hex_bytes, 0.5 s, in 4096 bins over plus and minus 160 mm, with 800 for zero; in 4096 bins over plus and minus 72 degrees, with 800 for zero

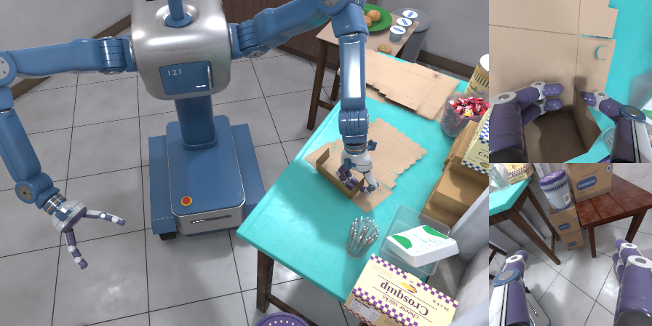R -416 941 470, 74 48 -47, -62 24 -75, 126, tips 0 -75 146, 12 74 147, -12 74 147. L 318 910 617, 21 94 -26, 58 -34 -74, 18, tips 0 18 129, 12 -18 129, -12 -18 129. Camera 1618, -1 78 62, 100 2 0

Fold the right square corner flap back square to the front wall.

8008008008008008000008008008008008008008008008007F88CC69D8647FE7EAB0D80087280E80079F80C8007A480B
